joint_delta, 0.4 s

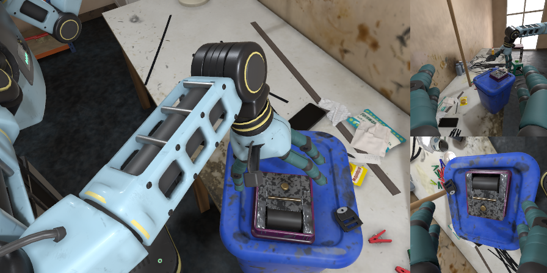R joints 42 93 -40 124 -105 83 69, 422 -419 440, 27 -20 -94, -76 55 -33, 112, tips 19 -66 132, 19 66 131, -19 65 131, -19 -66 131. L joints 22 19 18 131 -82 86 -119, 408 136 656, 31 -95 -7, -95 -30 -12, 112, tips 19 66 131, 19 -66 131, -19 -66 131, -19 66 131. Torso joints 863. Camera 227 -619 886, 22 58 -79, 88 -46 -8

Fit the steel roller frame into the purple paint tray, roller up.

R510547509575475488552500i500500500m500500500r500500500 L501500499499499500500500
